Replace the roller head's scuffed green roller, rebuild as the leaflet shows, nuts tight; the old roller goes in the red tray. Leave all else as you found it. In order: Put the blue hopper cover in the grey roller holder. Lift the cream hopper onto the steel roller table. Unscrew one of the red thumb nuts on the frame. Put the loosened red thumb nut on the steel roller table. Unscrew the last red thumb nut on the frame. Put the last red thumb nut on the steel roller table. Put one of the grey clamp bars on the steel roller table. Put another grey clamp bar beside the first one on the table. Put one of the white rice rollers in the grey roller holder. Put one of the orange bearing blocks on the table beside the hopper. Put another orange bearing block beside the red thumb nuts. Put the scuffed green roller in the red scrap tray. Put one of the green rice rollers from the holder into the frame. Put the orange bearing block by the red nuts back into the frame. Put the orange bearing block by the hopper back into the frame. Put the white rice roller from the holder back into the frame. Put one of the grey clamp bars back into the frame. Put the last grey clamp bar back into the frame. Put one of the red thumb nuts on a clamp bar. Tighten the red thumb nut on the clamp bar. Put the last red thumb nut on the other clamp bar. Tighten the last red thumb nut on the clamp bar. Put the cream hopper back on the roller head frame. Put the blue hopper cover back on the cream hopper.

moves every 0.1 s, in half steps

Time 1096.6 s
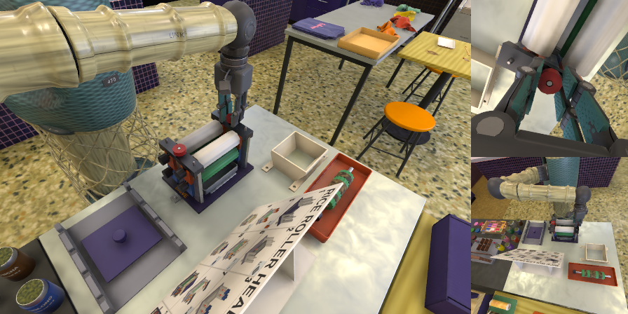C547 R506600385500600500421500561027e419529303

R501498501501606499500e493470510
R501498501501606499500e493466513
R501498501500608500500e493462515
R501498501500608500500e493462515
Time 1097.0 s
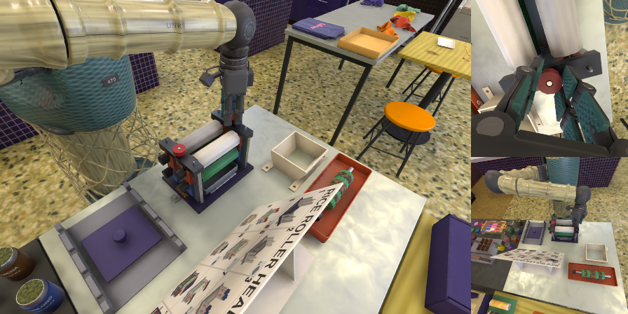C547 R506600385500600500487500599027e417522305

R501498501501608499500
R501498501501612499500e491458520
R501498501500614500500
R501498501501614501500e494456525
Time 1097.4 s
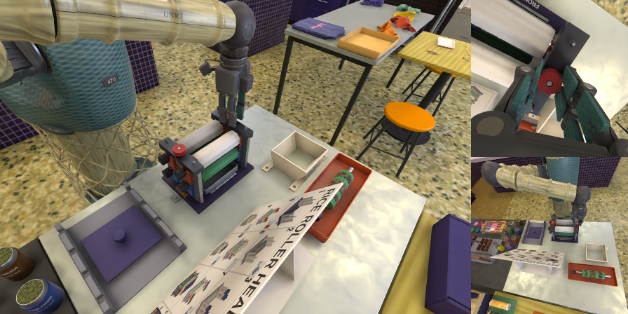C547 R506600385500600500559500581028e416514309

R501498501500610500500e492458524
R501498501500576500500
hold
hold
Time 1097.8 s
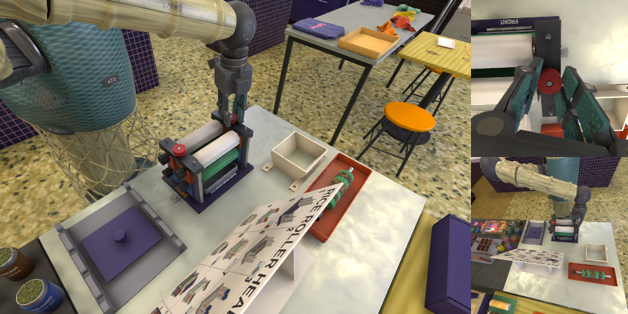C547 R506600385500600500588500547028e415509312

hold
R501498501500514500510
R501498501501514499509
hold
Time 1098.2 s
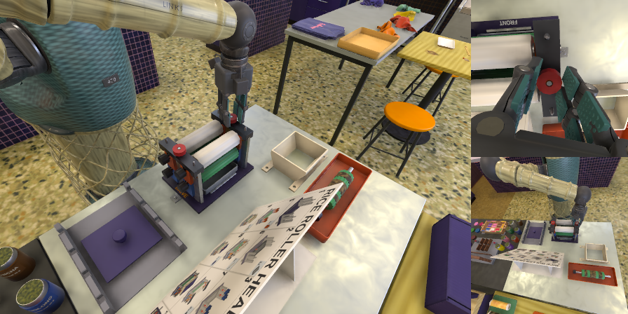C547 R506600385500600500590500544037e415509313

hold
hold
hold
R500480500
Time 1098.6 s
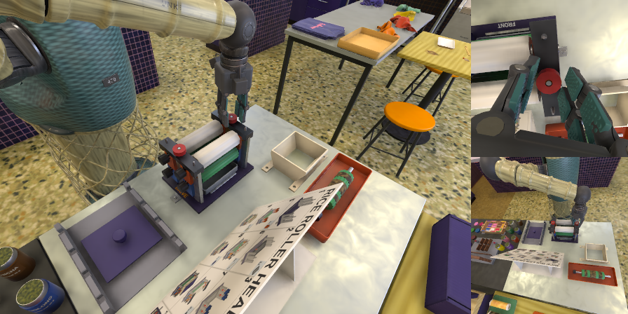C547 R506600385501600500591499541038e415508313

R504462499500498500490
R533458491499490501500e510500507
R567472480499484501500e532518511
R590494472500480500500e548530515
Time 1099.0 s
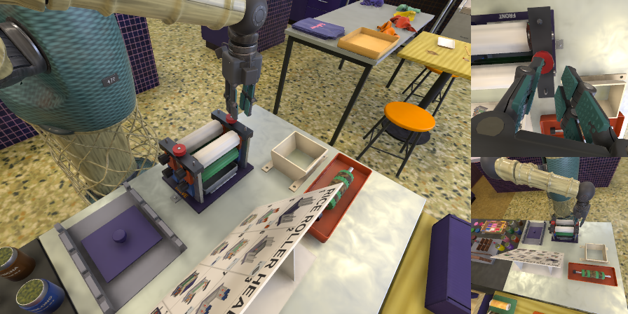C547 R513592382500600500589500546028e417508314

R595508472500480500500e555536519
R590526472500482500500e559542521
R585544473499482499500e559548518
R580562473499480499500e558556517
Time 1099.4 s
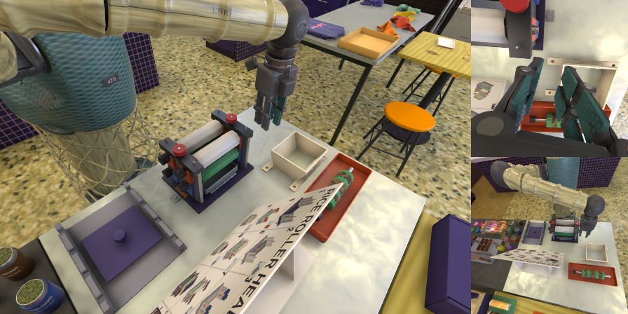C547 R532597376499600500581500558028e429517318

R571574476499480499500e553560515
R564578480499480499500e551562515
R560578481499482499500e546558516
R546572487499484499500e537552512
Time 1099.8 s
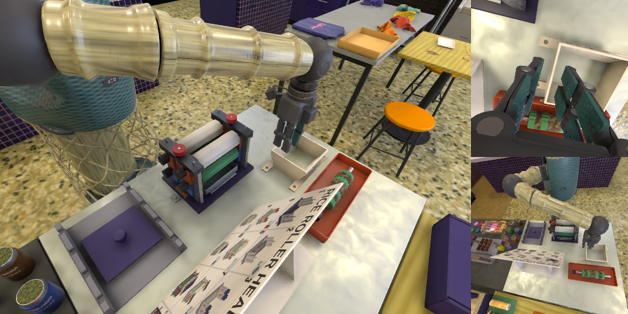C547 R547613372499600500572501569028e440530322

R528558492499488499500
R511534497499492499500
hold
hold
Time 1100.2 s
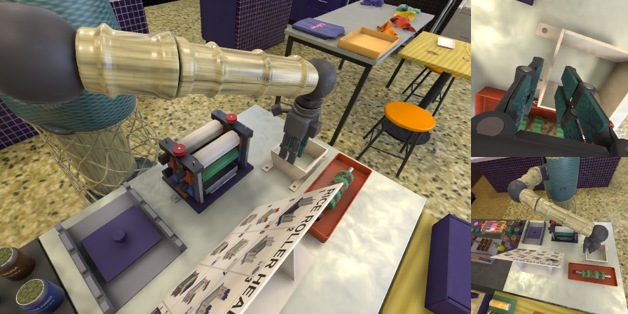C547 R551621371499600500568501574028e444535323

hold
R501518499
R501536499
R500544500501500499500e504524493
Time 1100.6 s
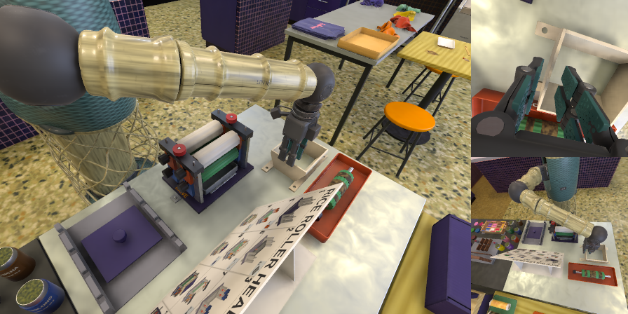C547 R551625371499600500568501574028e444537323

R500540500e504524493
R500532500e503516497
R499522501e506512500
R500512503
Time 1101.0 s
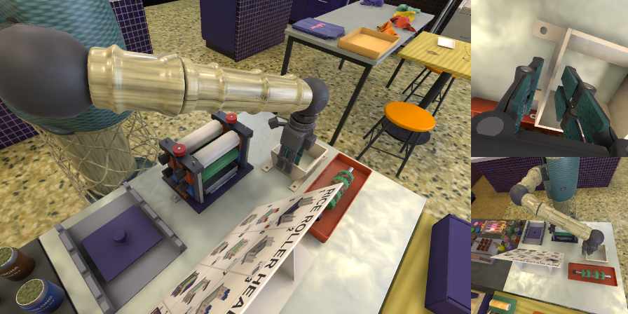C547 R551632371500600500568500574028e445541322

R500504500
hold
R500498500500500500472
hold
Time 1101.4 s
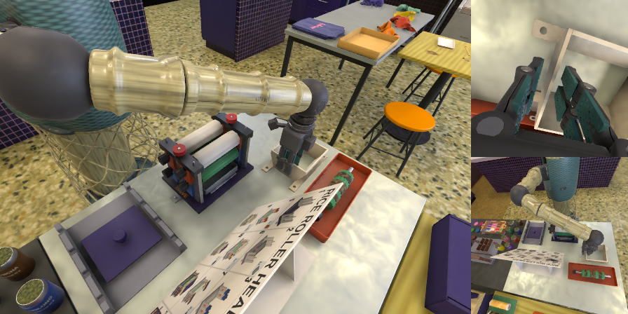C547 R551632371500600500568500574024e445541322

hold
hold
hold
hold
R500490500
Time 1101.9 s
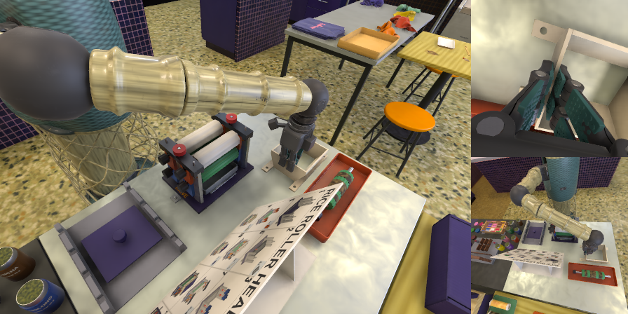C547 R551632371500600500568500573004e445541322

R500478500
R494450500e490474498
R489422500e480462494
R484400498e473452492
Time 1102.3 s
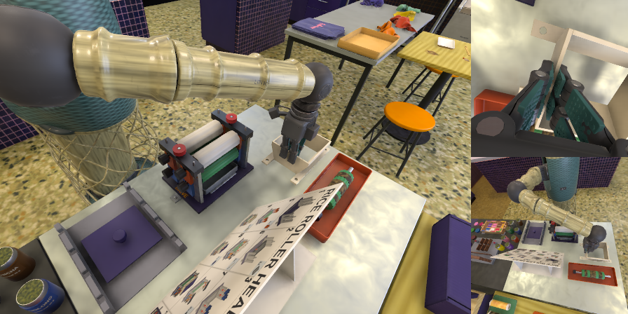C547 R549620370500600500568500574004e443536322

R480394497e472450494
R480396497500500500500e470450495
R479398498e470450498
R476396495e468450495
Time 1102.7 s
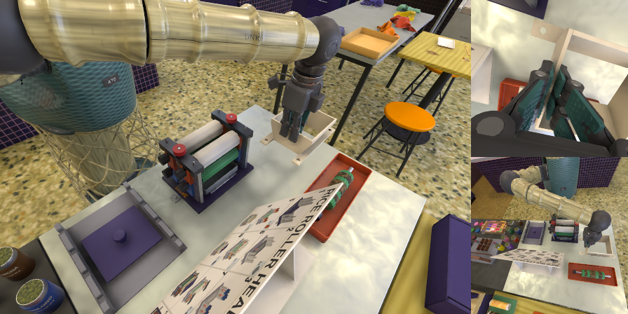C547 R545598369500600500568500574004e436525321

R466400494e461452491
R442424489e445458475
R418454484e432466458
R403474480e422474447
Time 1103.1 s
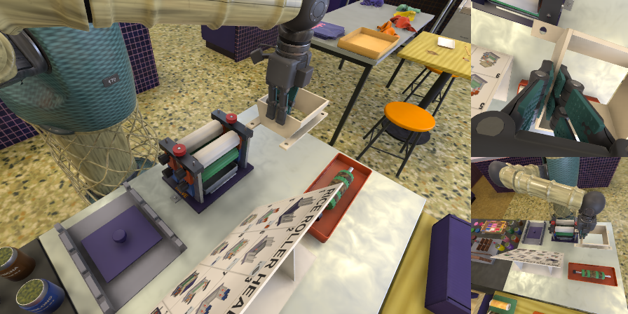C547 R531584366500600499568500574004e425515316

R397484480e418480446
R396492481e415486449
R397492480e415488452
R397492480e413492453
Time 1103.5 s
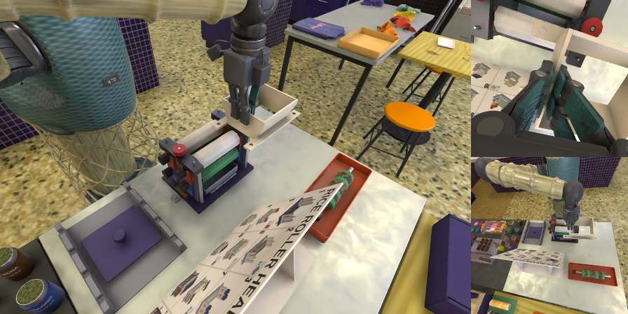C547 R509582362501600499568500574004e406511305

R394492479e410496456
R396492481e410500459
R399494481e410502461
R408506483e420508466
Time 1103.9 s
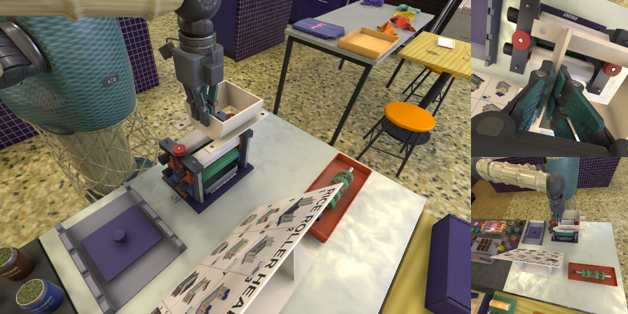C547 R489580358501600499568500574004e387510296

R422520486e436516470
R455526491e465516481
R486524497e492512491
R501516501
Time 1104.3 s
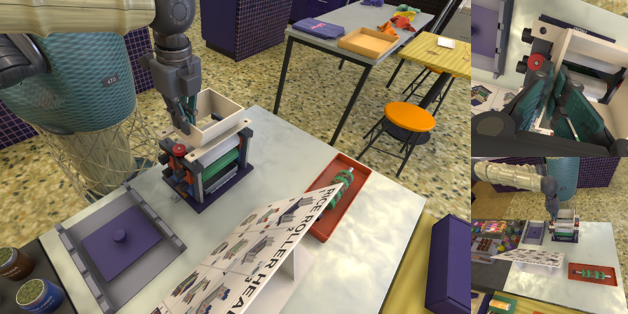C547 R479585355500600499568501574004e378513291

hold
hold
hold
R500506500503502497500
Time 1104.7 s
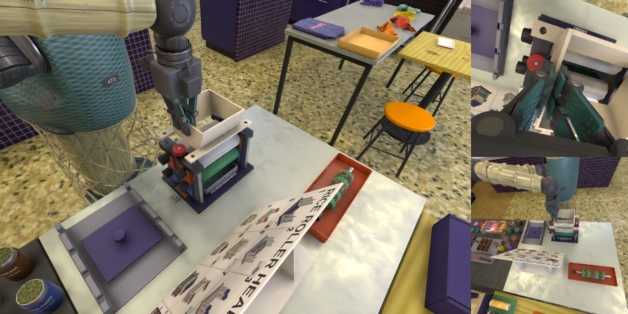C547 R479586355500600500568500573004e378513291

R499514501504502496500
R499520501
R499522501
R501520501
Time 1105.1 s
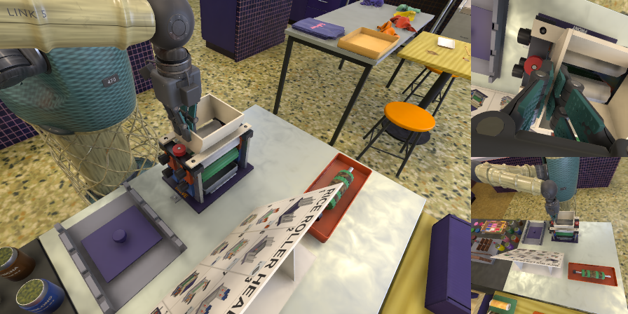C547 R479591355501600501568498573004e378515290

R501514501
R499506501
R499502501
hold
hold
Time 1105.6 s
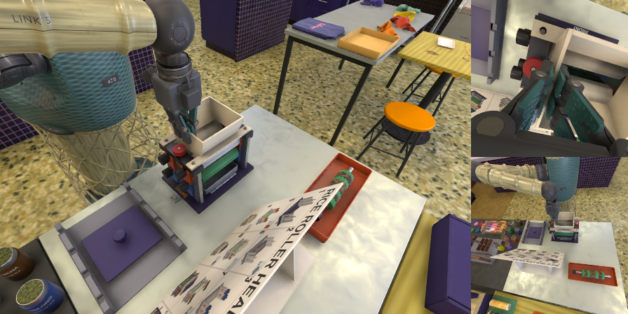C547 R479592355501600501568498573004e378516290

R500500500500500500522
hold
hold
R501500501
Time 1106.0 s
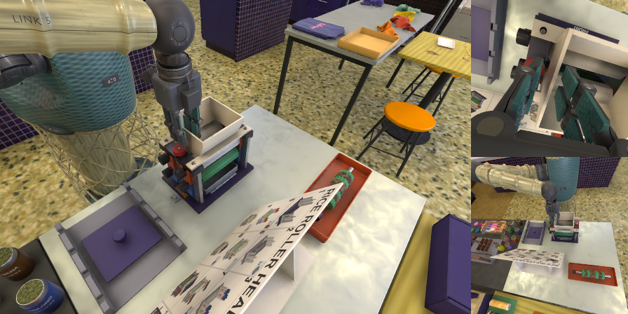C547 R479592355501600501568498573028e378516290

Re501506496
hold
hold
hold
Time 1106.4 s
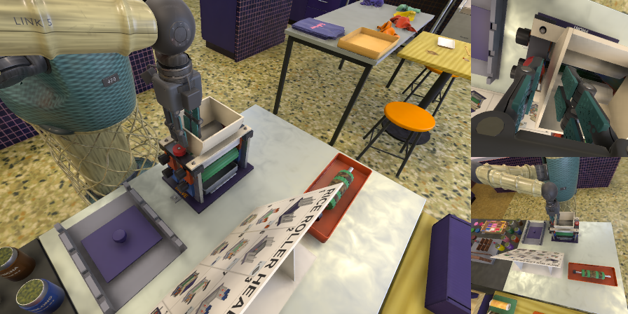C547 R479592355501600501568498573028e378517289

R499486501
R500472500
R500458500
R496452499500500500520e487488504
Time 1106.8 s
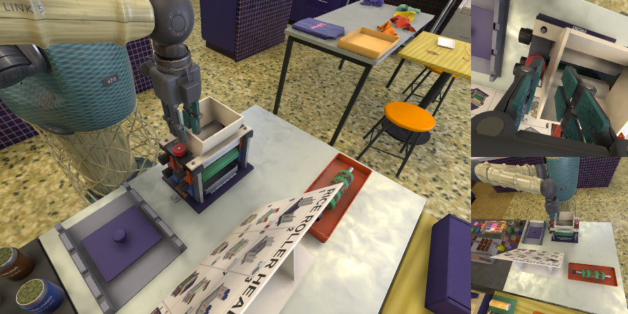C547 R479587355501600501568498573028e377514290

R475460474e461502491
R452478444e431516477
R441514429499500501500e423532469
R441546429e427546467
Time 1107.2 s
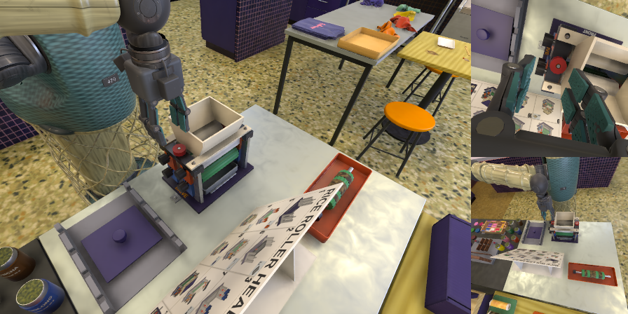C547 R470583345501600501568498573048e364517286

R448566437e431552469
R447570440e433554470
R446570441e434552475
R447572440499498501500e434556477
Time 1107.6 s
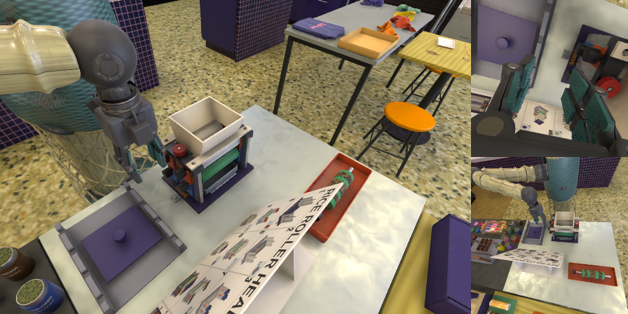C547 R459597332501600501568499573048e350529280

R447572440e435558482
R447572440499500501500e432558484
R446572441e434558489
R450572445499500501500e439554492
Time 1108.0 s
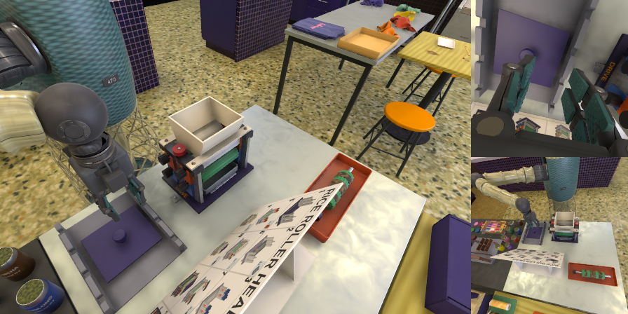C547 R449611320500600500568499573048e335542276

R463566455e456544495
R477554473e476530498
R489532488e492516500
Re497504500
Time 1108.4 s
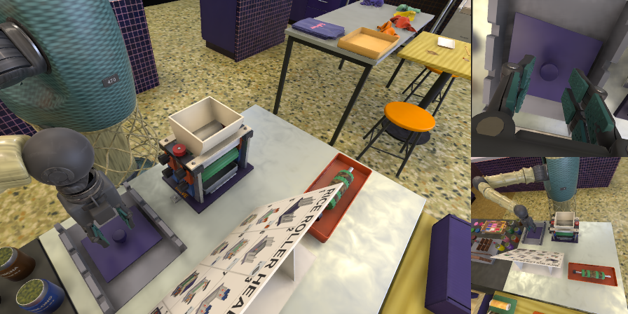C547 R441625311500600500568500574048e328549275

hold
hold
R501530501499500501500
R503556503
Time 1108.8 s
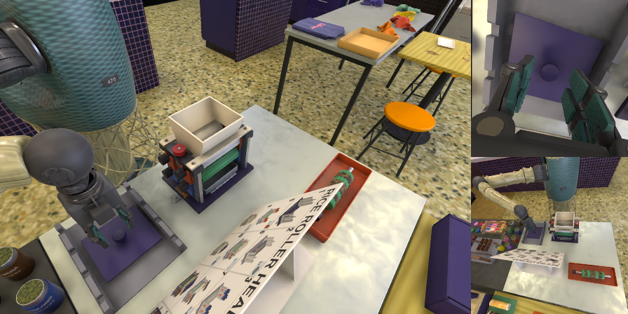C547 R441627311500600500568501573048e328549275

R503552503
R501530501
R499512501
hold
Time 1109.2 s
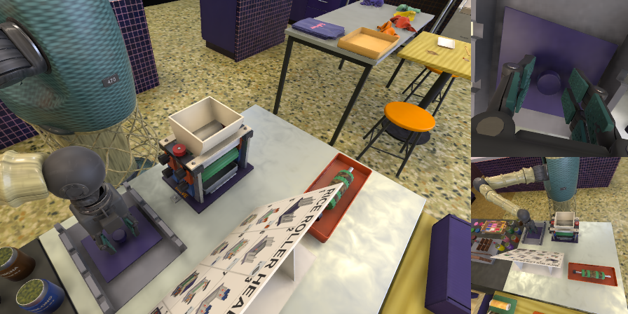C547 R441635311499600499568501574048e330551275

hold
R500498500499500499460
R500498500500500500460
R500498503500500500460
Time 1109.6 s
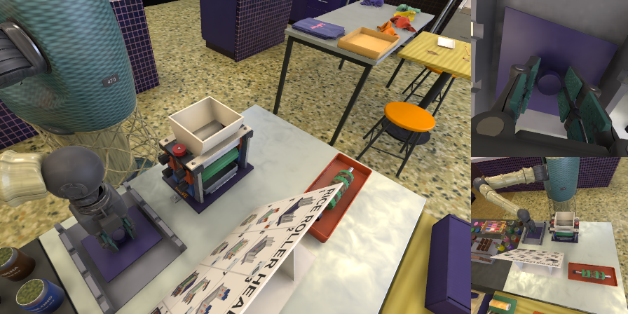C547 R441635311500600499568501574027e330551275

R501500501500500500472
hold
hold
hold
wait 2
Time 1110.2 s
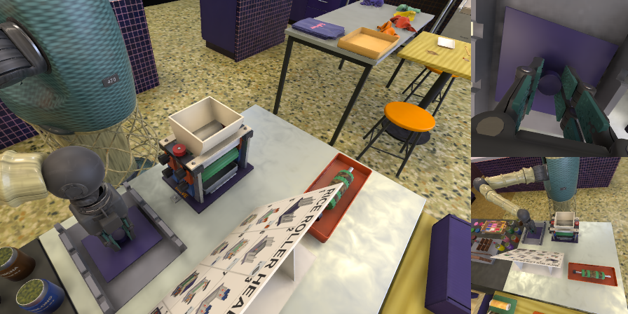C547 R442635311500600499568501574027e330551275

R500484503e497502500
R500468503e493498501
R499454501e493492504
R503442503e493484504
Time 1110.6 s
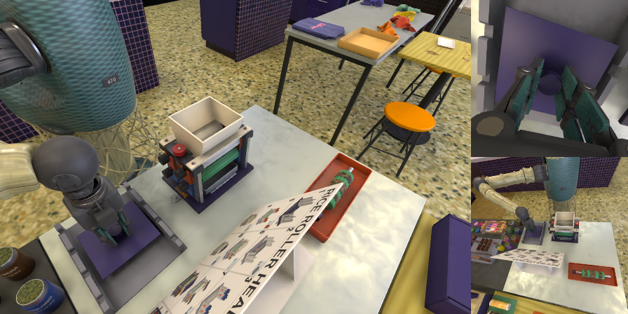C547 R441630311500600499568501573027e329550275

R515424516e510472504
R526414530
R537410542
R541414549
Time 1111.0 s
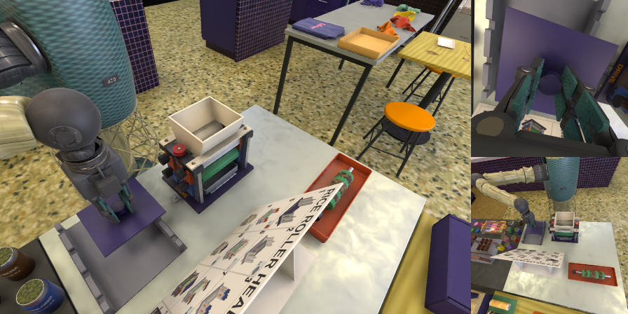C547 R446612317500600499568501573027e334542276

R544414552e556446512
R546414550e555448514
R544416549e555446517
R546416550e555442522
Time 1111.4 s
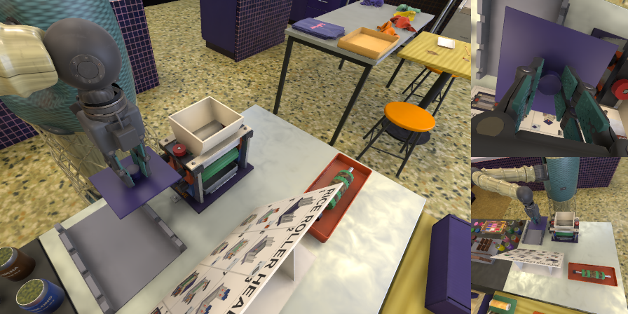C547 R457592329499600499568501573027e346529280

R547418555e557442525
R550424558e562446527
R557442565e572448531
R565462573e583452534
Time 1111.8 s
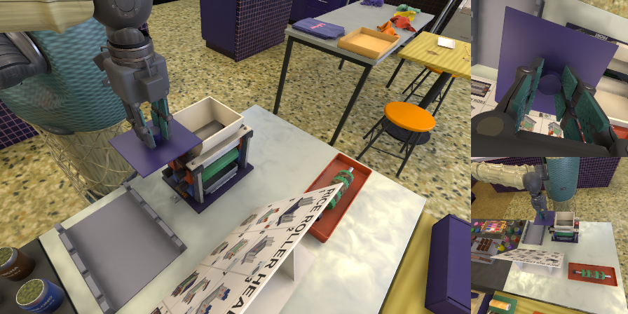C547 R466578340499600499568501573027e360517286

R571476579e588456537
R570486582e590462539
R569490581e590468541
R566494578e585474543
